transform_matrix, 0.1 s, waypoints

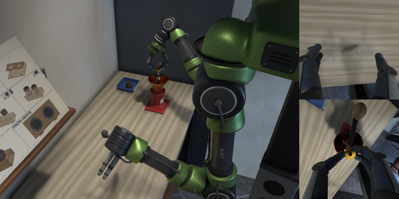R 551 -299 242, -5 -5 -100, -69 -72 7, 17, tips 0 -17 145, 12 17 146, -12 18 147. L 419 243 150, 38 3 -93, 9 -100 1, 126, tips 0 75 145, 12 -74 147, -12 -74 147. Base. Camera -71 783 976, 42 -68 -60, -85 -53 1
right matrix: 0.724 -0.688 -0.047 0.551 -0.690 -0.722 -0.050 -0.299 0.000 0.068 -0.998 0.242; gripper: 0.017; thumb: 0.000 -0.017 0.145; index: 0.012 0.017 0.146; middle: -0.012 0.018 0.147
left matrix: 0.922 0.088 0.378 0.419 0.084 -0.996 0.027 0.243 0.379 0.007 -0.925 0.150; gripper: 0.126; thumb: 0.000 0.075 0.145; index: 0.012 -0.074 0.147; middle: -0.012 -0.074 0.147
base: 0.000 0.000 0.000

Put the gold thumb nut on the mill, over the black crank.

right matrix: 0.722 -0.690 -0.046 0.551 -0.691 -0.721 -0.050 -0.299 0.001 0.068 -0.998 0.233; gripper: 0.003; thumb: 0.000 -0.001 0.139; index: 0.012 0.003 0.141; middle: -0.012 0.004 0.142
left matrix: 0.922 0.088 0.378 0.419 0.084 -0.996 0.026 0.243 0.379 0.007 -0.925 0.150
base: 0.000 0.000 0.001
